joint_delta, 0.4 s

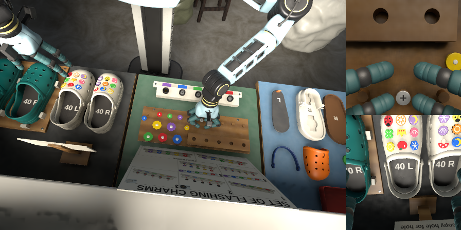R joints 106 51 -92 103 -78 98 142, 465 -211 240, 0 0 -100, 0 100 0, 112, tips 19 -66 131, 19 66 131, -19 66 131, -19 -66 131. L joints 83 69 -107 110 -118 56 -36, 493 315 15, 34 2 -94, 5 -100 0, 17, tips 19 17 109, 19 -16 109, -19 -17 109, -19 16 109. Torso joints 634. Base. Camera 735 189 710, -36 1 -93, -15 99 6

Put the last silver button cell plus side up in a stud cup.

L498498500497499498500490t500495500i500505500m500505500r500495500 B500500500
